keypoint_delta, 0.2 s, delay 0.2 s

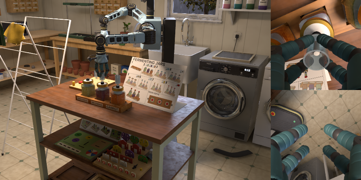R -285 447 2493, 0 100 0, -33 0 95, 22, tips 19 -19 131, 19 19 131, -19 19 131, -19 -19 131. L -208 483 1624, 1 100 -1, -56 1 83, 2, tips 20 9 128, 19 -10 128, -19 -11 129, -19 13 129. Base. Camera 678, 0 34 94, 100 -1 0

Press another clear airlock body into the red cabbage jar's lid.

R500500500502501496499501505t500499500i500500500m500500500r500500500 L500484500486501520513500480t499516502i500485501m500485501r500514501
